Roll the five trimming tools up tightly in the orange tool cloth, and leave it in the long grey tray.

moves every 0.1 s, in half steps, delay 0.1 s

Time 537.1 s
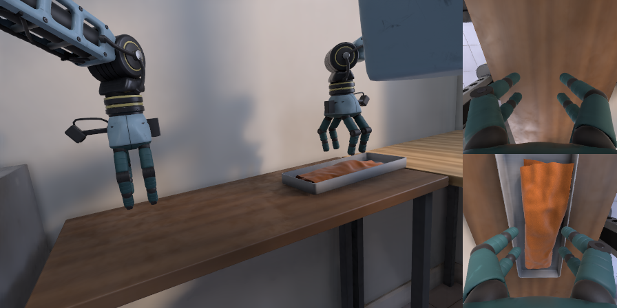C510 R574532416500600500543500410066t518459631i519541631m481540631r481459632e645453399 L461530357500600500466500594059t519538631i519462631m481462632r481538632e445452286

R547502510
R554502509
R556502510
R554502509
R539500508
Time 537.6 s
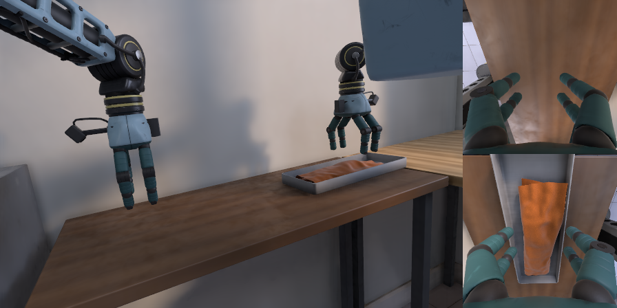C510 R582533418500600500542500409079t518452631i519548631m481548631r481453632e652454396 L461530357500600500466500594059t519538631i519462631m481462632r481538632e445452286

R523500504
hold
hold
hold
R492506493t500494500i500506500m500506500r500493500
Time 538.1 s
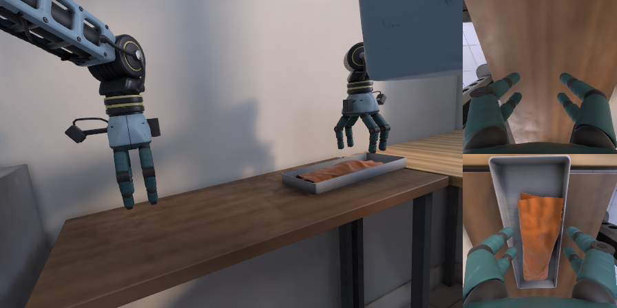C510 R587533419500600500542500409079t518452631i519548631m481548631r481453632e656455393 L461530357500600500466500594059t519538631i519462631m481462632r481538632e445452286

R485512490t500492500i500508500m500508500r500491500
R478518486
R475520484
R473522483i500502500
R476522482t500499500e473496517
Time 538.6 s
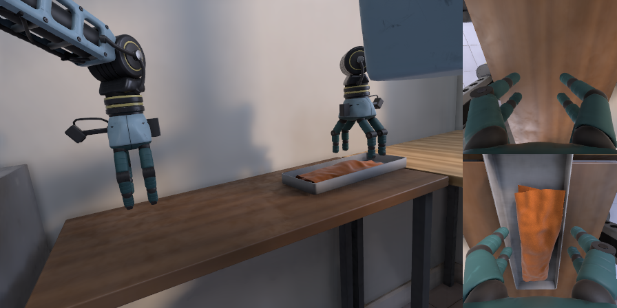C510 R584536417500600500542500409094t518445631i519555631m481555631r481444632e653455395 L461530357500600500466500594059t519538631i519462631m481462632r481538632e445452286

R476522482
R476520485500498500500
R482522488
R490526492
R497530496
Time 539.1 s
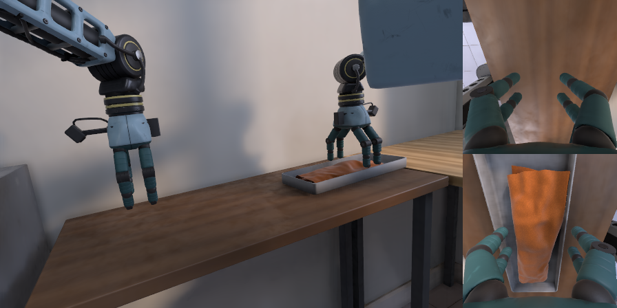C510 R579540415500600500543500410096t518444631i519556631m481556631r481444632e648455398 L461530357500600500466500594059t519538631i519462631m481462632r481538632e445453285

R499532497
R501532498e494520506
R501530498i500499500
R501520498t500504501i500494501m500494501r500505501
R502512496t500504500i500496500m500496500r500503500
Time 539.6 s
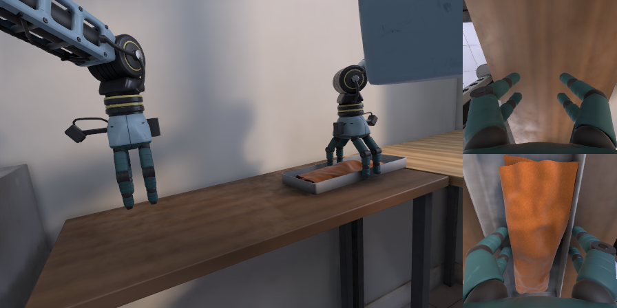C510 R579546415500600500543499410096t518444631i519555631m481556631r481444632e646458399 L461530357500600500466500594059t519538631i519462631m481462632r481538632e445453285

R503504495
R504500493t500500499i500498500
R504500493t500504501i500492501m500493501r500507501
R504500493t500504501i500492501
R504500493m500493500
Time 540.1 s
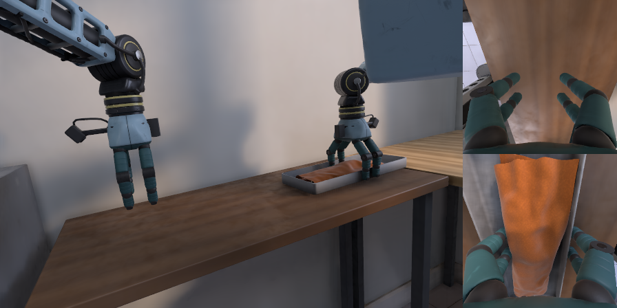C510 R579547414500600500543500410084t518449632i519549632m481550632r481449632e647458399 L461531357500600500466500594059t519538631i519462631m481462632r481538632e445453286

R504498493t500503500i500495500r500505500
R502500492i500495500m500496500
R502500492t500502500r500504500
R502500492t500503500i500495500m500496500r500504500
R504498493m500496500r500504500
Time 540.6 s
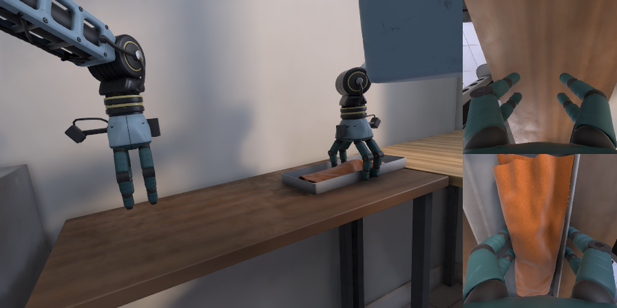C510 R580547413500600500543500410075t518453632i519544632m481544632r481454632e647459399 L461530357500600500466500594059t519538631i519462631m481462632r481538632e445453286

Rt500503500i500495500m500496500r500505500
Rt500503499i500495499m500496499r500505499
Rt500503499i500495499m500496499r500505499
Rt500504499i500495499m500495499r500505499
Rt500504500i500495500r500505500
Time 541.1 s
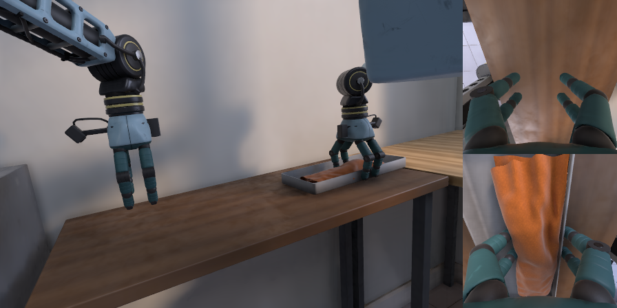C510 R580547412500600500543500410066t518458631i519539631m481540631r481458631e648459398 L461530357500600500466500594059t519538631i519462631m481462632r481538632e445453286

Rt500504500i500496500r500504500
Rm500497500
Rr500502500
Rm500498500
hold
